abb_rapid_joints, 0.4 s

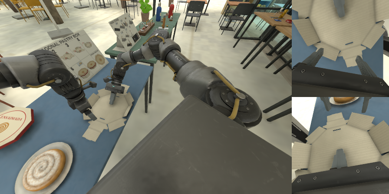R joints 91 31 -119 80 -34 50 -144, 525 -138 817, -36 68 -64, 88 47 1, 0. L joints 107 -4 -110 88 -69 18 -91, 504 -14 879, 0 0 -100, -100 5 0, 103. Torso joints 645. Base. Camera 104 -51 1335, 46 -43 -78, -68 -73 0
T_ROB_R: MoveAbsJ [91.4,31.3,-119.2,80.3,-34.3,50.4,-143.6], vmax, fine, tool0;
T_ROB_R: g_MoveTo 0.0;
T_ROB_L: MoveAbsJ [107.0,-3.8,-110.5,87.7,-68.8,17.6,-91.2], vmax, fine, tool0;
T_ROB_L: g_MoveTo 102.6;
Set_torso [645.1];
Set_base [0.0,0.0,0.0];

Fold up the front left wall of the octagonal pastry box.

T_ROB_R: MoveAbsJ [91.1,31.1,-119.5,80.2,-34.4,50.0,-143.6], vmax, fine, tool0;
T_ROB_L: MoveAbsJ [107.0,-3.9,-108.3,95.0,-68.7,15.5,-65.4], vmax, fine, tool0;
